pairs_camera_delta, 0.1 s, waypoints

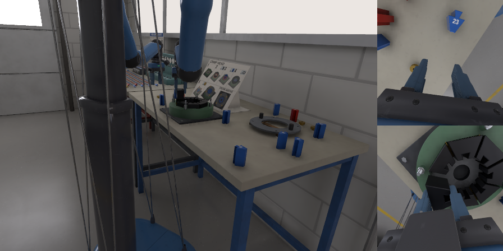R -44 -187 1301, -4 94 34, 99 1 10, 37. L -204 -273 1535, -4 94 34, -75 19 -64, 48. Base. Camera 402, 4 -94 -34

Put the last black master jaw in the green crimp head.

R: position x=-1 y=+2 z=+0 grip=-11 | L: position x=+0 y=+0 z=-1 rotation rx=+0.0 ry=+0.5 rz=+0.0 | base forward=+0 left=+0 turn_left=+0.0
